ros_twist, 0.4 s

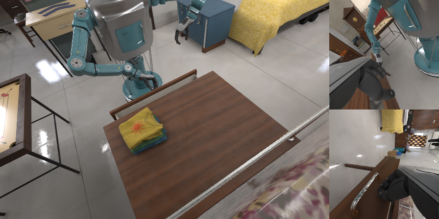R 537 -50 667, 72 1 -69, -1 100 0, 0, tips 15 41 124, 22 51 126, 5 47 122. L 436 257 863, 0 0 -100, 0 100 0, 46, tips 15 -17 125, 21 -77 126, 4 -77 125. Base. Camera 1241 -281 1430, -55 21 -81, 51 85 -12

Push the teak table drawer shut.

right_twist: {linear: {x: 0.078, y: 0.000, z: -0.001}, angular: {x: 0.01, y: -0.01, z: 0.00}}
right_gripper: {position: 0.000}
right_thumb: {thumb_x: 0.000, thumb_y: 0.000, thumb_z: 0.000}
right_index: {index_x: 0.000, index_y: 0.000, index_z: 0.000}
right_middle: {middle_x: 0.000, middle_y: 0.000, middle_z: 0.000}
left_twist: {linear: {x: 0.000, y: 0.000, z: 0.000}, angular: {x: 0.00, y: 0.00, z: 0.00}}
left_gripper: {position: 0.046}
left_thumb: {thumb_x: 0.000, thumb_y: 0.000, thumb_z: 0.000}
left_index: {index_x: 0.000, index_y: 0.000, index_z: 0.000}
left_middle: {middle_x: 0.000, middle_y: 0.000, middle_z: 0.000}
cmd_vel: {linear: {x: 0.000, y: 0.000}, angular: {z: 0.000}}
